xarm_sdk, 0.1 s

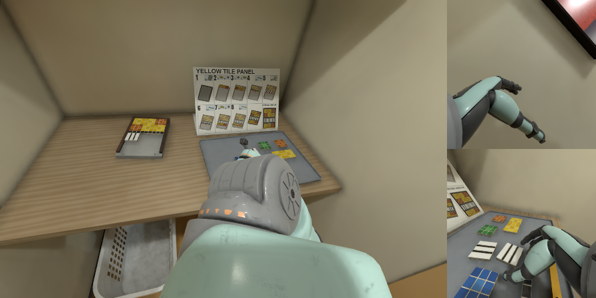R -24 -617 887, 23 -60 -76, -94 -34 -1, 40, tips 13 3 104, 13 76 105, 6 36 62. L 347 286 990, 79 -59 17, -55 -80 -25, 81, tips 13 10 103, 18 -89 104, 3 -89 105. Base. Head -78 41. Camera 58 -83 1401, 9 -74 -67, -97 -21 10
right.set_servo_cartesian([-23.6, -616.9, 886.9, -179.6, -40.1, -70.1])
right.set_gripper_position(426)
right.move_thumb(12.7, 3.0, 104.4)
right.move_index(12.9, 75.9, 105.2)
right.move_middle(5.6, 36.2, 62.5)
left.set_servo_cartesian([346.8, 285.9, 990.1, -55.7, -72.2, -160.1])
left.set_gripper_position(850)
left.move_thumb(12.7, 10.3, 103.3)
left.move_index(17.8, -89.0, 104.3)
left.move_middle(3.4, -89.5, 105.3)
base.move(0.0, 0.0, 0.0)
head.move(-77.9, 41.0)

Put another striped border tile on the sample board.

right.set_servo_cartesian([-28.3, -622.0, 881.6, -180.2, -40.1, -70.2])
right.set_gripper_position(422)
right.move_thumb(12.6, 3.3, 104.4)
right.move_index(12.8, 76.0, 105.3)
right.move_middle(5.6, 36.3, 61.9)
left.set_servo_cartesian([346.9, 286.1, 990.0, -55.7, -72.3, -160.2])
